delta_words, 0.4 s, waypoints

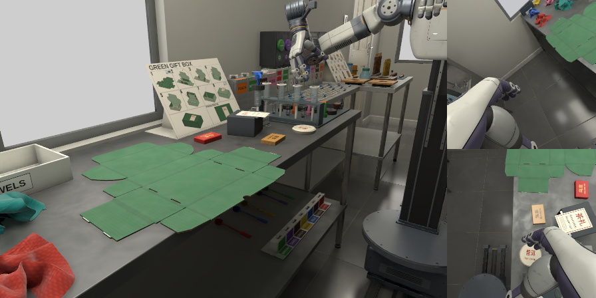R 329 102 1178, 67 74 -12, -69 54 -48, 96, tips 15 -12 123, 21 106 124, 4 106 125, -13 107 122, -28 104 102. L 546 -52 919, 0 100 0, 61 0 79, 96, tips 15 12 123, 21 -106 124, 4 -106 125, -13 -107 122, -28 -104 102. Base. Camera 348, -1 33 94, 100 2 0

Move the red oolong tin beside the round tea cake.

R right 14 down 61 near 89 tipaway 22 cw 12 tipright 5 L right 0 tipaway 0
